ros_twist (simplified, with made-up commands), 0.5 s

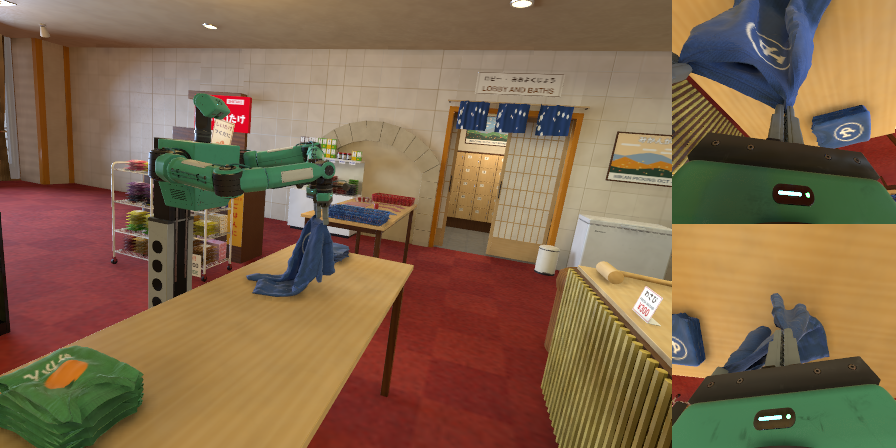R 718 -48 300, 10 8 -99, 23 -97 -6, 3. L 635 62 300, 11 9 -99, -80 60 -3, 3. Base. Camera 1246 -1415 593, -33 92 -20, 93 35 10

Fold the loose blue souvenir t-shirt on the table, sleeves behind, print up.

right_twist: {linear: {x: 0.064, y: 0.048, z: -0.075}, angular: {x: -0.04, y: 0.05, z: 0.01}}
right_gripper: {position: 0.002}
left_twist: {linear: {x: 0.062, y: 0.047, z: -0.075}, angular: {x: -0.03, y: 0.04, z: -0.01}}
left_gripper: {position: 0.002}
cmd_vel: {linear: {x: 0.000, y: 0.000}, angular: {z: 0.000}}
